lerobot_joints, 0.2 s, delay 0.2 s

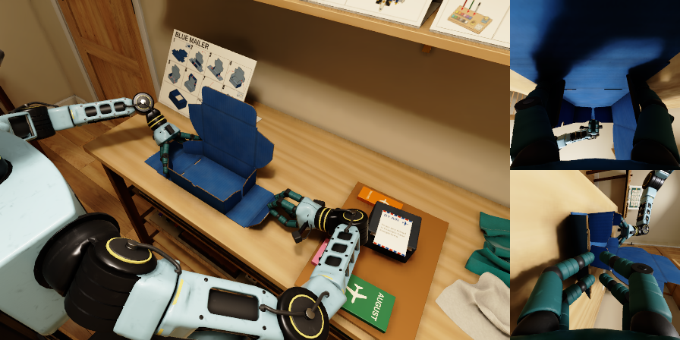R joints 43 54 -53 65 -41 81 79, 495 -239 69, -1 94 -35, 0 35 94, 6, tips 19 -8 129, 19 14 131, -19 14 131, -19 -8 129. L joints 44 47 -54 86 -78 67 20, 501 135 27, 1 -70 -71, 100 0 1, 112, tips 20 62 133, 19 -68 130, -19 -89 117, -19 95 112. Torso joints 659. Base. Camera 41 -485 743, 57 40 -72, 59 -81 2
{"right_j1.pos": 43.0, "right_j2.pos": 54.3, "right_j3.pos": -53.2, "right_j4.pos": 65.4, "right_j5.pos": -40.8, "right_j6.pos": 81.3, "right_j7.pos": 78.5, "right_grip.pos": 5, "right_thumb_x.pos": 18.6, "right_thumb_y.pos": -8.3, "right_thumb_z.pos": 128.7, "right_index_x.pos": 18.6, "right_index_y.pos": 13.8, "right_index_z.pos": 130.6, "right_middle_x.pos": -18.6, "right_middle_y.pos": 13.7, "right_middle_z.pos": 131.0, "right_ring_x.pos": -18.6, "right_ring_y.pos": -7.9, "right_ring_z.pos": 128.6, "left_j1.pos": 44.1, "left_j2.pos": 46.7, "left_j3.pos": -53.9, "left_j4.pos": 85.5, "left_j5.pos": -77.9, "left_j6.pos": 67.0, "left_j7.pos": 19.6, "left_grip.pos": 100, "left_thumb_x.pos": 19.8, "left_thumb_y.pos": 62.2, "left_thumb_z.pos": 133.1, "left_index_x.pos": 18.6, "left_index_y.pos": -68.1, "left_index_z.pos": 130.3, "left_middle_x.pos": -18.6, "left_middle_y.pos": -89.2, "left_middle_z.pos": 117.5, "left_ring_x.pos": -18.6, "left_ring_y.pos": 95.0, "left_ring_z.pos": 112.5, "t1.pos": 659.2, "forward.pos": 0.0, "left.pos": 0.0, "turn_left.pos": 0.0}

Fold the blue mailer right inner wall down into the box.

{"right_j1.pos": 43.5, "right_j2.pos": 54.4, "right_j3.pos": -53.3, "right_j4.pos": 64.5, "right_j5.pos": -41.2, "right_j6.pos": 82.1, "right_j7.pos": 78.3, "right_grip.pos": 13, "right_thumb_x.pos": 18.6, "right_thumb_y.pos": -17.6, "right_thumb_z.pos": 132.0, "right_index_x.pos": 18.6, "right_index_y.pos": 14.1, "right_index_z.pos": 130.7, "right_middle_x.pos": -18.6, "right_middle_y.pos": 13.8, "right_middle_z.pos": 131.0, "right_ring_x.pos": -18.6, "right_ring_y.pos": -14.9, "right_ring_z.pos": 132.1, "left_j1.pos": 44.0, "left_j2.pos": 45.8, "left_j3.pos": -54.3, "left_j4.pos": 84.2, "left_j5.pos": -77.5, "left_j6.pos": 67.5, "left_j7.pos": 19.3, "left_grip.pos": 88, "left_thumb_x.pos": 21.5, "left_thumb_y.pos": 54.8, "left_thumb_z.pos": 135.3, "left_index_x.pos": 18.6, "left_index_y.pos": -65.6, "left_index_z.pos": 131.4, "left_middle_x.pos": -18.6, "left_middle_y.pos": -88.6, "left_middle_z.pos": 118.2, "left_ring_x.pos": -18.6, "left_ring_y.pos": 90.1, "left_ring_z.pos": 116.3, "t1.pos": 658.4, "forward.pos": 0.0, "left.pos": -0.1, "turn_left.pos": 0.0}
